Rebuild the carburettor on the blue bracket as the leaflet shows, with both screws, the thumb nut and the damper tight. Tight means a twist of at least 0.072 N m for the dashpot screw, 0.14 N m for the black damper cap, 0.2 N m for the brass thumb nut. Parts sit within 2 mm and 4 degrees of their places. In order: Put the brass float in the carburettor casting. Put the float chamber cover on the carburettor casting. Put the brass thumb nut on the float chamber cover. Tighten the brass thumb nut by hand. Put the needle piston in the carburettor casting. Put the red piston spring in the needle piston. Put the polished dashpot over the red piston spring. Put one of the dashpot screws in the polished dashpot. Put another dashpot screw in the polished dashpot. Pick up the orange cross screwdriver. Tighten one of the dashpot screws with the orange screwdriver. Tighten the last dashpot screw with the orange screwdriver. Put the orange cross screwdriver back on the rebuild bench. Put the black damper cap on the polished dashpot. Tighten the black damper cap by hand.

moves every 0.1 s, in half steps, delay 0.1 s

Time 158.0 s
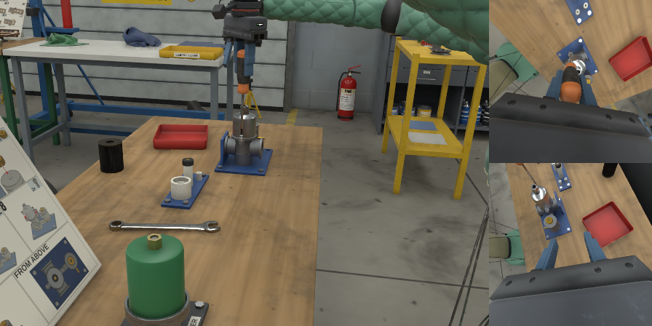C521 R490560604482575436404500527050e621526676 L498553539500600500441500580029e522472417

L504500497500508500500
L504504497500518500500
L502504496500530500500
L502502496500542500500e486524509
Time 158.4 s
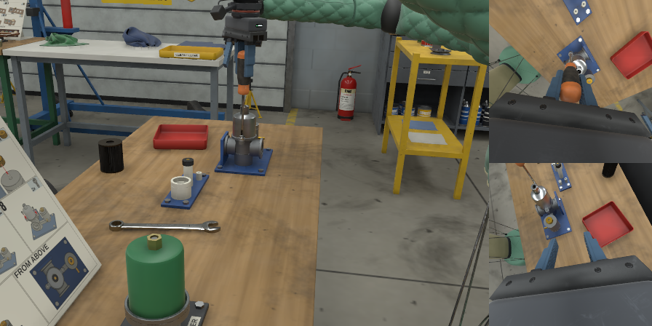C521 R490560604482575436404500527050e621526676 L498554540500600500448500585029e522473417

L503500495500554500500
L505500496500564500500
L503500495498584499500e480540508
L501500494499602497500
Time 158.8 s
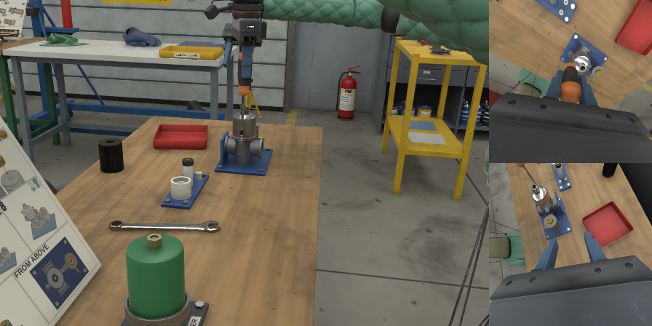C521 R490560604482575436404500527050e621526676 L498554539499600500496500600029e520479415

L499500493499616497500e478550500
L500500491501616498500
L501500494500616500500e481544506
L501500494498614499500
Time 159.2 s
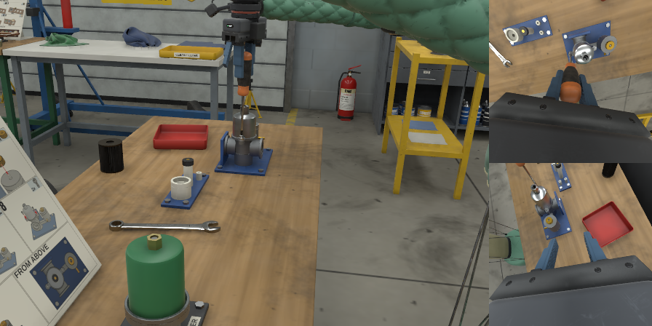C521 R490560604482575436404500527050e621526676 L498554538500600501573499569029e516487413

L498500495497616501500e483542511
L498500495498616499500
L497500496498614499500e485538512
L497500496499610502500
